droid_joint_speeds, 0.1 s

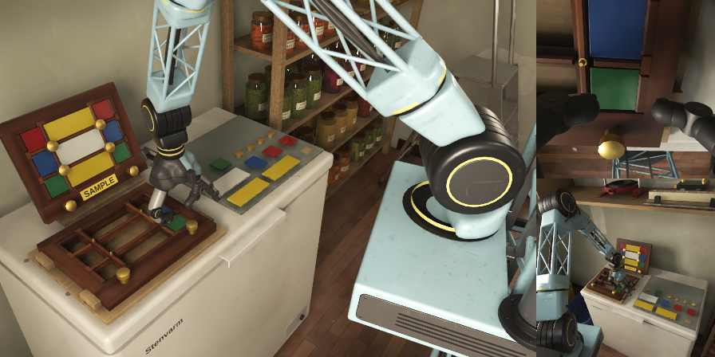R joints -15 45 -23 115 34 26 73, 642 -41 914, -1 -3 -100, -26 -97 3, 44, tips 0 -35 159, 30 103 172, 0 33 161, -30 105 172. Torso joints 621. Base. Camera 141 690 1649, 28 -76 -58, -93 -37 4

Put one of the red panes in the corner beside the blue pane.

[0.45, -0.16, 0.09, 0.08, -0.26, -0.04, -0.72, 0.69, 0.000, 0.000, 0.000, 0.000, 0.045, -0.036, 0.000, 0.000, 0.000, 0.000, 0.018, -0.016, 0.000, 0.000, 0.000, 0.00]
